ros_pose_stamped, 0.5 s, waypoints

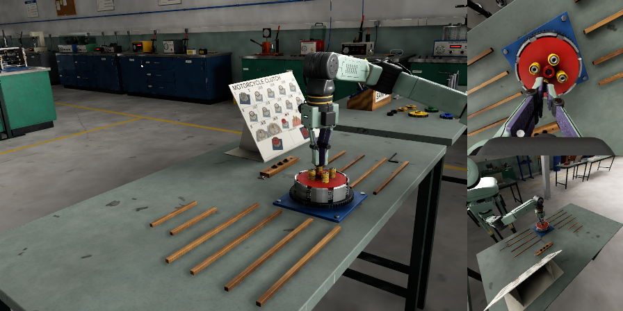R 486 487 115, 0 0 -100, 20 98 0, 5. Base. Camera -206 1265 468, 77 -55 -31, -59 -80 -4
pose: {position: {x: 0.4860, y: 0.4872, z: 0.1149}, orientation: {x: 0.101, y: 0.995, z: 0.000, w: 0.001}}
gripper: {position: 0.0053}
base: {forward: 0.0000, left: 0.0000, turn_left: 0.000}

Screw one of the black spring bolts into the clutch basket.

pose: {position: {x: 0.4876, y: 0.4860, z: 0.1149}, orientation: {x: 0.612, y: 0.791, z: 0.001, w: 0.002}}
gripper: {position: 0.0070}
base: {forward: 0.0006, left: 0.0005, turn_left: 0.000}
